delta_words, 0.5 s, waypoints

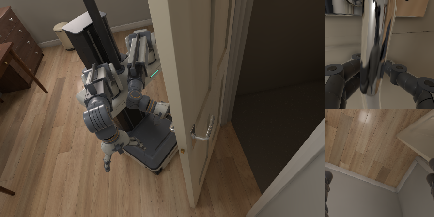R -244 664 323, 0 100 -1, 82 0 57, 126, tips 0 -75 146, 12 74 147, -12 74 147. L -11 733 514, 88 42 -24, -39 91 14, 3, tips 0 11 145, 12 -7 145, -12 -10 146. Camera 1730, -12 77 62, 99 15 0

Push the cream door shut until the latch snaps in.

R right 0 L right 2 down 1 near 1 tipaway 0 open 3t500500500i500496502m500499500
